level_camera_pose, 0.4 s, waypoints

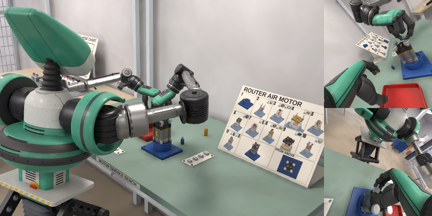R 2 573 1404, 1 100 -1, -93 0 -36, 12, tips 16 33 123, 23 60 124, 5 60 124, -10 40 58, -21 40 53. L -22 602 1602, 31 94 -13, -86 34 37, 68, tips 15 -5 125, 24 -88 125, 6 -88 125, -10 -40 66, -22 -39 60. Base. Camera 722, 0 34 94, 100 -1 0
R500643601501600499407500464012t500500500i500500500m500500500r500500500l500500500 L495650650531594487414534537068t500500500i500500500m500500500r500500500l500500500 B500500500

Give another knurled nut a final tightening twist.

R500645601501600499406501534000t504531485i498486494m500486493r500501499l500500499 L495650650531594487414534537069t500501500
